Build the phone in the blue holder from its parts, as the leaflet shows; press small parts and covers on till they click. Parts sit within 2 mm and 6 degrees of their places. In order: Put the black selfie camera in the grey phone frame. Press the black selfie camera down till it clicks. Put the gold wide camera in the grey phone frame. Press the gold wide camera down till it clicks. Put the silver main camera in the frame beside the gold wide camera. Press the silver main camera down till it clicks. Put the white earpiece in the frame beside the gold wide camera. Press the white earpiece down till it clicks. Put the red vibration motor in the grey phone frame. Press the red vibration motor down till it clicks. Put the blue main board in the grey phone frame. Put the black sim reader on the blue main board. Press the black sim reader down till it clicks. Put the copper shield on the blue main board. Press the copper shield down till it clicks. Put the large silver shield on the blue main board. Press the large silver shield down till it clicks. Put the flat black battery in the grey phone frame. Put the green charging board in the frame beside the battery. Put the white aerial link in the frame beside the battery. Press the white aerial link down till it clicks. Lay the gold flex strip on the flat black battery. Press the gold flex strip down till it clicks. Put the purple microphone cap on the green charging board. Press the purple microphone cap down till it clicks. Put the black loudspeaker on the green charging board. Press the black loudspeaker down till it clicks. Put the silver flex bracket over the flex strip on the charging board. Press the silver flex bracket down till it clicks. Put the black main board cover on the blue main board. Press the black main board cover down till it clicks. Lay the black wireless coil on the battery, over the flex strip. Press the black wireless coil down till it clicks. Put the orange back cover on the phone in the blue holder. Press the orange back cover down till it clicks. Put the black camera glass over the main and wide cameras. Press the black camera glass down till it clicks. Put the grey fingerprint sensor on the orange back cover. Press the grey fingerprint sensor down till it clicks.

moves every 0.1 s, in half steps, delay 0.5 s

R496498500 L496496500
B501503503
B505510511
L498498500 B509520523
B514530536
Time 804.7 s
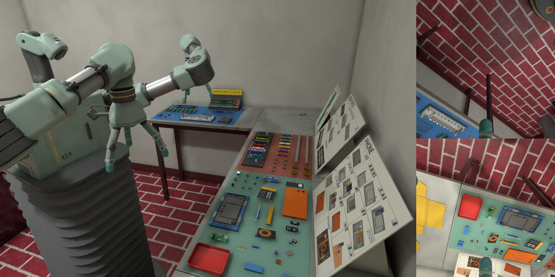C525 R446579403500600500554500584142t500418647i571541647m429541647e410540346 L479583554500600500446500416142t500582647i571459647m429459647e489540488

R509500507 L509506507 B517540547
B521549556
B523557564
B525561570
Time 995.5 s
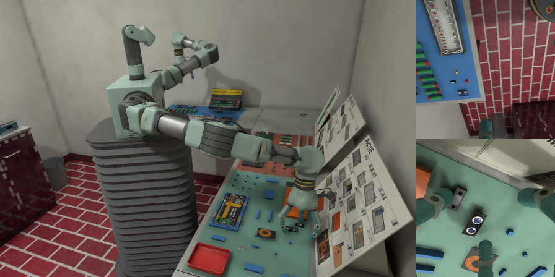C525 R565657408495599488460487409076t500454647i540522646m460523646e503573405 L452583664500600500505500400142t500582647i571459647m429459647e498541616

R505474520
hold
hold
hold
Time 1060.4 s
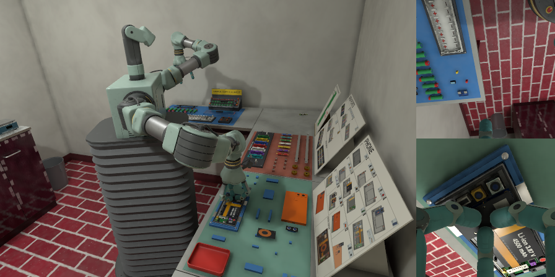C525 R515657449500600500516500401012t500486633i512507632m488507632e488570390 L452583664500600500505500400142t500582647i571459647m429459647e498541616

R498518496
R498516496t500501500i498498499m502498499
R498508496t500503499i496497498m505497498
R498500496t500504499i494496497m506496497
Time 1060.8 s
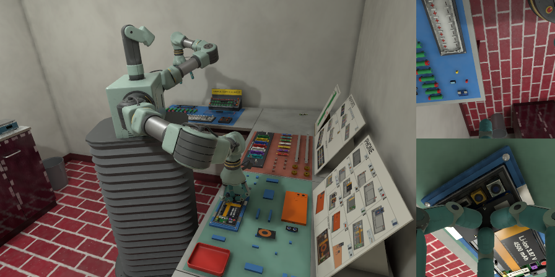C525 R515658449501600500516500401012t500487631i512508631m488507631e488571390 L451583664500600500505500400142t500582647i571459647m429459647e499541616

R498490496i496497498
R498480498
R496470498t500495503i505502504m495503504
R496466500
R496468500
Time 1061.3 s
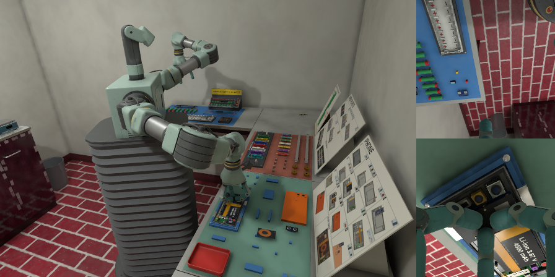C525 R515658449501600500516500401008t500488630i510507630m490506630e488572390 L452583664500600500505500400142t500582647i571459647m429459647e499541616

R498476500
hold
hold
hold
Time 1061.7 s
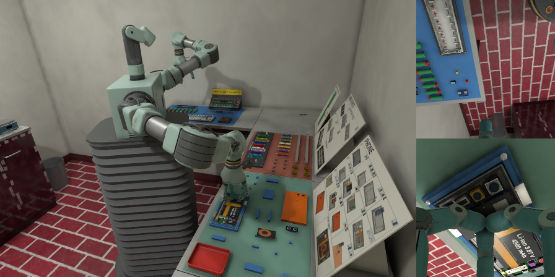C525 R515656448500600500516500401003t500490630i508504629m492504629e488570390 L452583664500600500505500400142t500582647i571459647m429459647e498541616

R498490500t500495500i504503500m496503500
R498482498500504500500t500487500i512507500m488507500
R505480486500518500500t500481503i518511504m482510504
R514482471500538500500t500484504
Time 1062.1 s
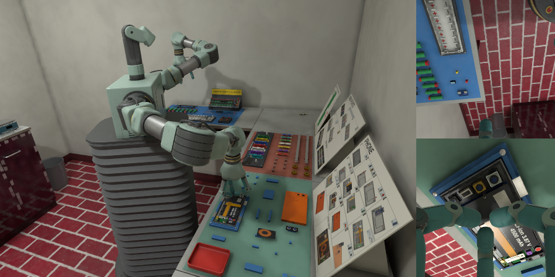C525 R515652448500600500516500401012t500486632i512506632m488507632e487568389 L452583664500600500505500400142t500582647i571459647m429459647e498541616

R525488454500560500500
R532492444500574500500i503502501
R537496433500586500500
R539498427500592500500
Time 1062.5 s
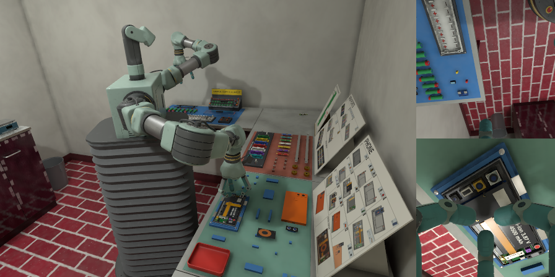C525 R515651448500600500515500401028t500477633i519510633m481511632e487568389 L452583664500600500505500400142t500582647i571459647m429459647e498541616

R541498425500598498500
R543498425500602498500
R543498423500606500500
R545498425500606500500e494506494
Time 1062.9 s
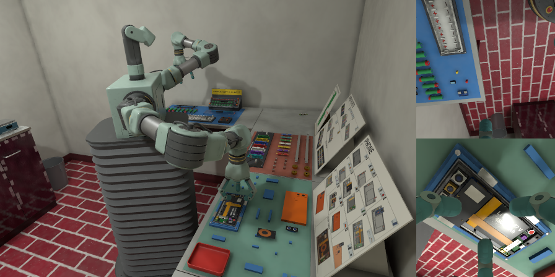C525 R519649441500600500481500402054t500465636i530517636m470517636e483568386 L452583664500600500505500400142t500582647i571459647m429459647e498541616

R543498425498604500500e496502498
R543500425498600498500e500502500
R539506429498592498500
R534514437500586498500
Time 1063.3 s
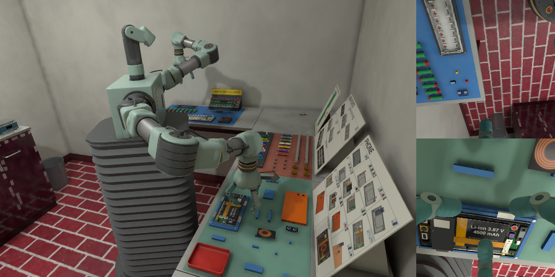C525 R527649428500600500430500429054t500465636i530517636m469517636e477570382 L452583664500600500505500400142t500582647i571459647m429459647e498541616

R525524454500574500500
R516532471500562500500
R507532487500540500500
R502526496
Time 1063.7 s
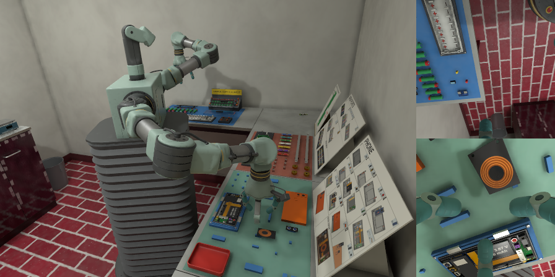C525 R535649415500600500402500482054t500465636i530517636m469517636e476571382 L452583664500600500505500400142t500582647i571459647m429459647e498541616

R498514500
hold
hold
hold
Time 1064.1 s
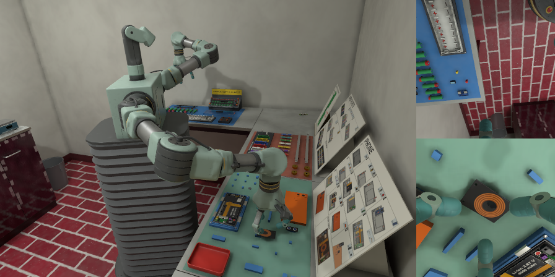C525 R539654407500600500403499525054t500465636i530517636m469517636e476573382 L452583664500600500505500400142t500582647i571459647m429459647e498541616

hold
hold
hold
R498496502
hold
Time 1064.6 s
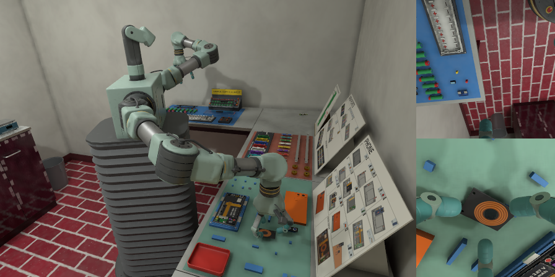C525 R539657407500600500405500530054t500465636i530517636m469517636e477575382 L452583664500600500505500400142t500582647i571459647m429459647e498541616

hold
R500506506479500510500
R503512510461500517500
R503516510461500517500
R502514504477500510500
R498512498
R494510496
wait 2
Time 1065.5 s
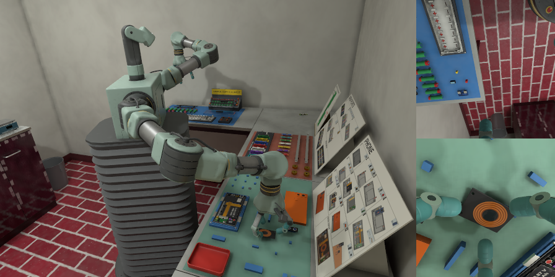C525 R539658408496600492405498530054t500465636i530517636m469517636e482575385 L452583663500600500505500400142t500582647i571459647m429459647e498541616

hold
Rm500501501
Rm500502501
hold
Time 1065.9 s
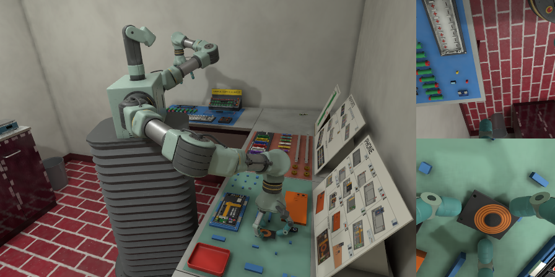C525 R539660408491598481405497530054t500465636i530517636m469517636e486575389 L452583664500600500505500400142t500582647i571459647m429459647e498541616

R498500498
hold
hold
hold
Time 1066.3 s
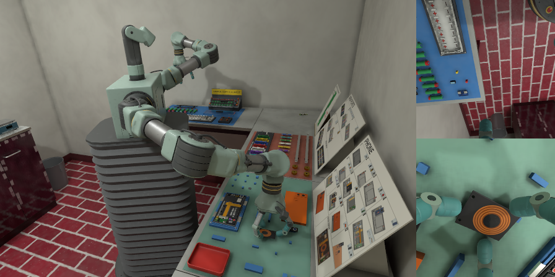C525 R539661408491598482405497530054t500465636i530517636m470517636e486575389 L452583664500600500505500400142t500582647i571459647m429459647e498541616

hold
hold
Rm499502501
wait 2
R498502498m499502502
R498504498
hold
R496506498m499502502
hold
Rt500503497i499500499m500500499
Rt500503499i496498499m503498499
Rt500505499i494496498m505497499
R498502496t500503500i494497498m506497499
Rt500502499i497498498m504498499
hold
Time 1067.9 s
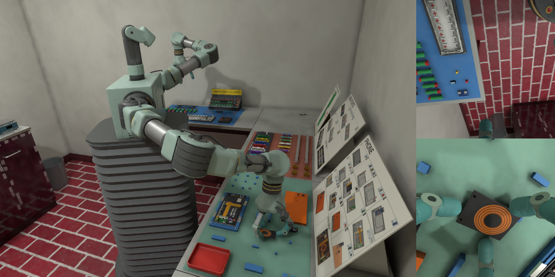C525 R539661408492598482405497530054t500465636i530517636m471517636e486576389 L452583664500600500505500400142t500582647i571459647m429459647e498541616

hold
Ri497499499
hold
R498498498
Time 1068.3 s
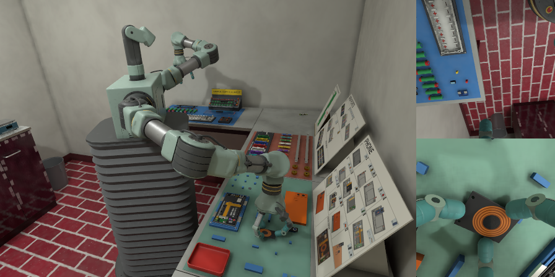C525 R539661408491598482405497530046t500469635i527515635m473515634e486576389 L452583664500600500505500400142t500582647i571459647m429459647e498541616

R498496498
hold
R498492498
R498488500
Rm503498499
hold
R498494500
hold
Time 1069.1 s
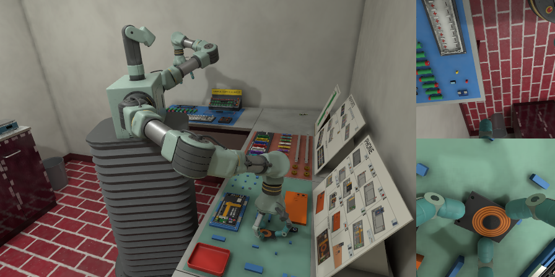C525 R539661407491598482405497530046t500469634i527515635m473515634e486576389 L452583664500600500505500400142t500582647i571459647m429459647e498541616

Rm503499499
R498498500
R498496500
R498492500
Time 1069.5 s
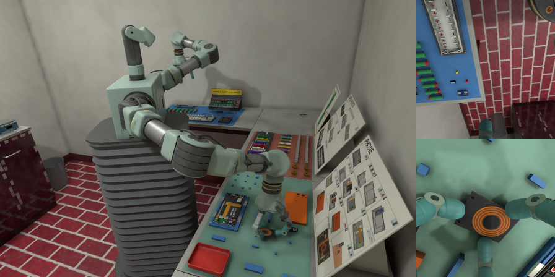C525 R539660407491598481405497530046t500469634i527515635m473515634e486575389 L452583664500600500505500400142t500582647i571459647m429459647e498541616

R498486500498490500500
R498480500498474500500
R494476502496454502500
R490472507496440502500
R483472513496430504500
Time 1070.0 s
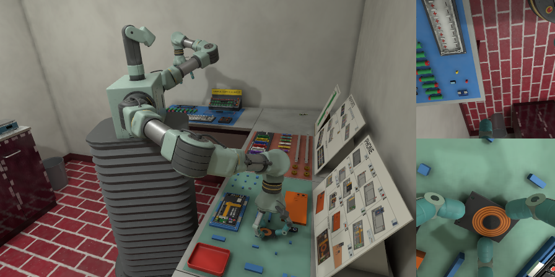C525 R539660407491598481405497530046t500469634i527515635m473515634e486575389 L452583664500600500505500400142t500582647i571459647m429459647e498541616

R477474520496422504500
R470480526496414506500
R464486531496410506500
R458492535497404508500e483482489
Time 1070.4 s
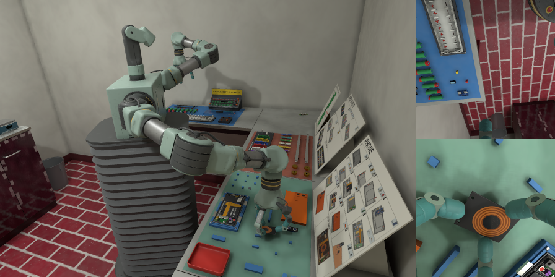C525 R539657408494598479401497514046t500469634i527515635m473515634e485573388 L452583664500600500505500400142t500582647i571459647m429459647e498541616

R456494537499402510500
R456496537499398510500
R456498537499396512500
R456498537499394512500
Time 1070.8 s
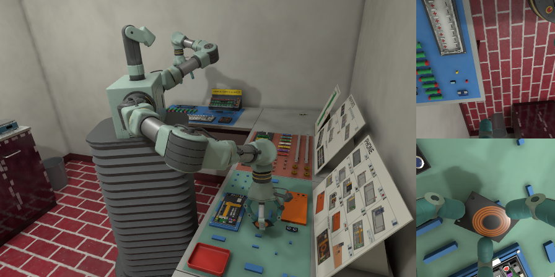C525 R536653411502597476406494468046t500469634i527515635m473515634e483570386 L452583664500600500505500400142t500582647i571459647m429459647e498541616

R456498537499392514500
R456498537501392516500
R456498537501394516500
R456498537501398516500e483506489
